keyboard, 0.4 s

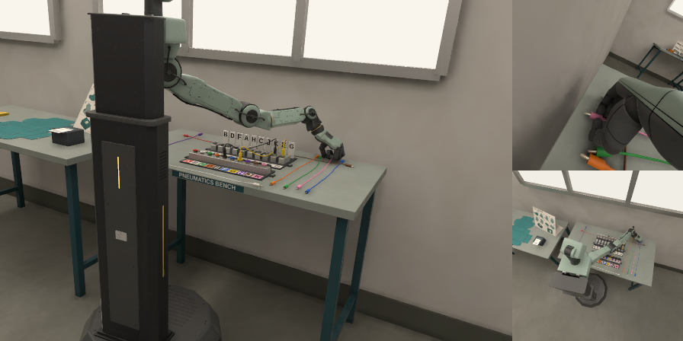R 408 543 1918, 12 97 21, 88 -1 -47, 0, tips 23 41 127, 25 67 130, 8 53 88, -13 48 78. Base. Camera 1400, 2 31 95, 100 -7 0

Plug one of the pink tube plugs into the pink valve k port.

> r10 thumb 0 2 0 index 0 -2 0 middle 0 0 -5 ring 0 0 -3
